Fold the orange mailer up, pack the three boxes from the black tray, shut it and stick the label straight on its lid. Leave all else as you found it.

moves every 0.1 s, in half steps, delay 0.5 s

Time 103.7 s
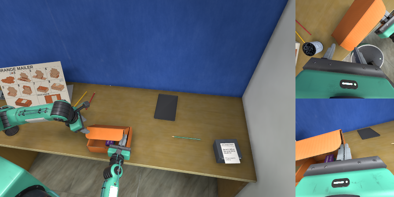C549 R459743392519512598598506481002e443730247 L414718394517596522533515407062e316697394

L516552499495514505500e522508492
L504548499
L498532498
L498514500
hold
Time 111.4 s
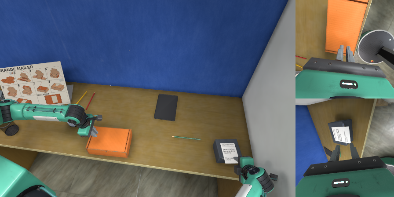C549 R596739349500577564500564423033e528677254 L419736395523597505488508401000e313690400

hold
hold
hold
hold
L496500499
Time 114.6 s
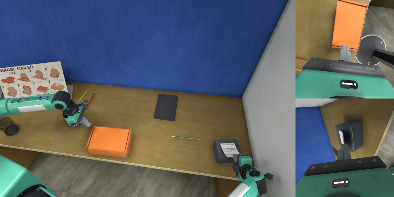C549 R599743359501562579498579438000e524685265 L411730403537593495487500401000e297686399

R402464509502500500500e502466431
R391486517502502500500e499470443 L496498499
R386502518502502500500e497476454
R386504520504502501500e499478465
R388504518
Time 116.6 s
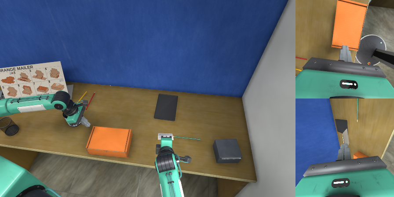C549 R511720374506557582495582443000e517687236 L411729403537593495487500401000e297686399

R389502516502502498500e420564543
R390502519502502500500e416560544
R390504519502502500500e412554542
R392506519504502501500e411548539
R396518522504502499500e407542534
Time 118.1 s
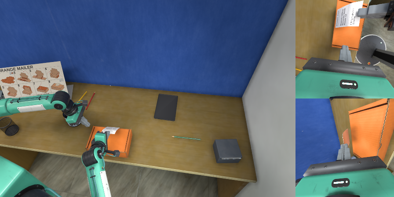C549 R437734392511550586493586450000e458730260 L410730403537593495487500401000e297685399

hold
R505500497
hold
hold
hold
R495518493 L536514503493502513500
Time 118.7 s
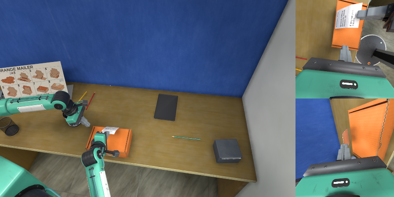C549 R437734392511550586493586450000e457731260 L410730403537593495487500401000e297685399

R492536488502500498500 L572530508488504528500
R495544485 L596536511485504536500
R500540482 L594536511485504536500
R496540479e496498477 L589536512485504536500
R496540479e498498477 L582542510487504534500
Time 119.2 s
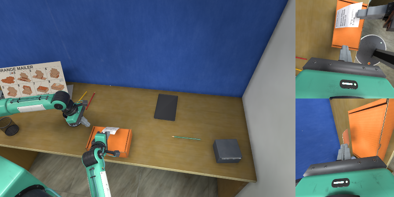C549 R437735392511550586493586450000e458730259 L411730403536593495487499401000e297685399

R497542483e496498481 L560562504491502525500
R498540487e493498486 L533580496495500513500
R496526491 L509570494
R496508497500500500513 L499542496502500500500
L496518497
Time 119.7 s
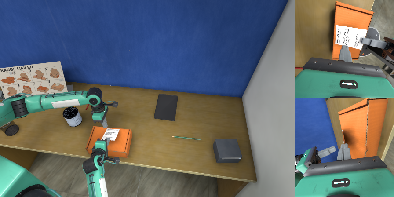C549 R436746388511550586494587451000e455730253 L434740407506598479486480403000e334686403

R498498498
hold
R499498494
R496492477
R495488456502500500500
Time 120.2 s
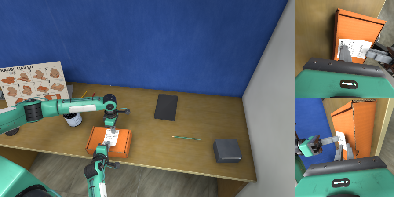C549 R436753386511550586494587451013e453730249 L440755406496597476487476404000e352688398

R492492437510500500500
R491502433516500499500e468480416
R490510447515500497500e466482434
R495510473511500498500
R498506491
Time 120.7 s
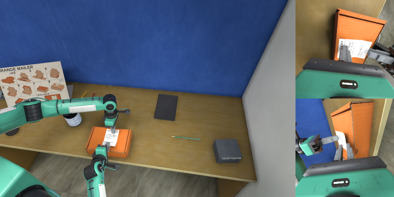C549 R435752383511550586494587451013e453730247 L440755406496597476487476404000e352688398

hold
hold
hold
hold
hold
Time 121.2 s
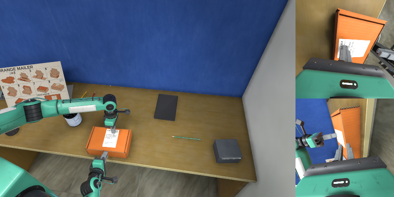C549 R434754371511540591495591460013e447726231 L440755406496597476487476404000e353688398

hold
R498500500
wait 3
R507526507
R513550515
R513546519
R505524517 L499504494
R502508511 L497504473
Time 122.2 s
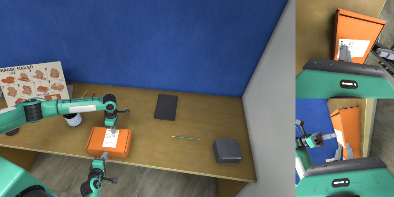C549 R434754371511540591495591460013e446726231 L440755406496597476487476404000e353688398

L494506448
L493506433e483516494
L491506433498500500500e485514495
L493506433
L493506433
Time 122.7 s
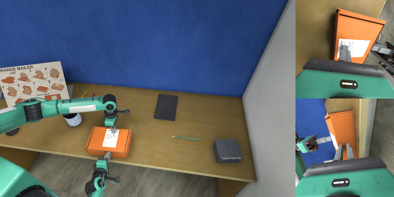C549 R436762374511540591495592460013e443727234 L440755406496597476487476404000e353688398

L493506431
L492506437
L494506458
hold
hold
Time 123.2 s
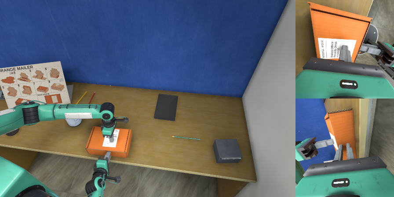C549 R436762375511540591495592460013e443727234 L439755391497597477488477404000e349691397

L499504494
R498496498500502500503 L497496495498500500510
R497480473e511492478 L491462506499500496509
R499462445500500500521e522480449 L477426524504498491527
R515450434 L452416537508498481500
R534446442500500500524 L427434540512498472540
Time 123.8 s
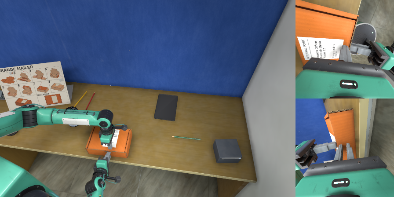C549 R436762375511540591495591460013e443727234 L438756382497597477488477404000e347694395

R546444452 L413446546515496466527
R547448458 L413450546515496464534
R532468474 L416450544515496466500
R512488490 L425456538514496470500
L450468527510498480500
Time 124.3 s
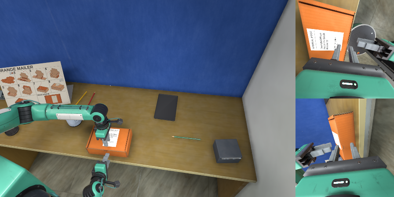C549 R437756366512540591495591460036e447723226 L434744385504598479487480403035e338691399

L475486513504500491500
hold
hold
hold
L498498498
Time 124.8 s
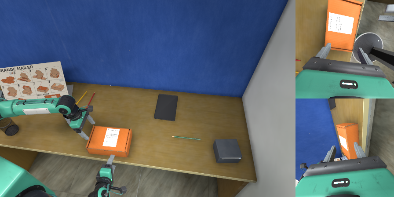C549 R446746358512541591495591460060e458717217 L412731397533594493487498401090e301687399

hold
hold
L500498498
L502498498
hold
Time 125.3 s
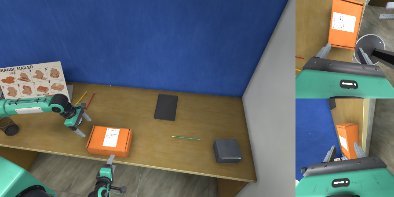C549 R446746358512540591495591460060e457718218 L409730399537593495487500401090e296685399

hold
hold
hold
hold
hold
hold
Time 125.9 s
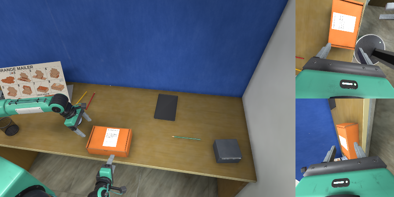C549 R446746358512540591495591460060e457718218 L409729399537593495487500401090e296685399

hold
hold
hold
hold
hold
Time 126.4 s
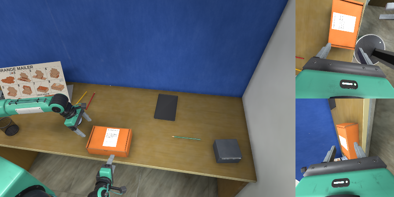C549 R446746358512540591495591460060e457718218 L409729399537593495487500401090e296685399

hold
